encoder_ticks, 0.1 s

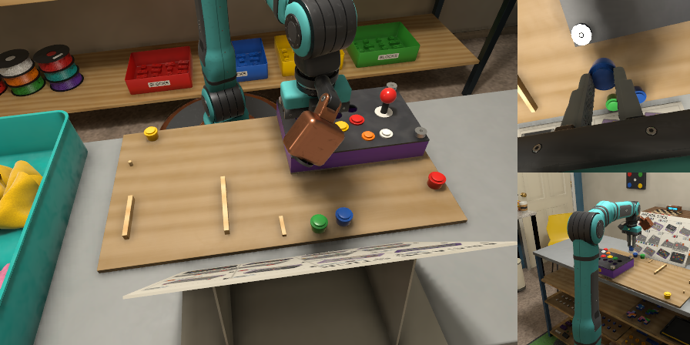R joints 3 2 98 0 80 17, 669 -22 143, 1 0 -100, 33 94 0, 23. Camera 1074 -308 610, -61 25 -75, 45 89 -6
2078,2067,3164,2051,2958,2237,23

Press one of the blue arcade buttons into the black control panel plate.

2050,2004,3222,2052,2967,2265,11
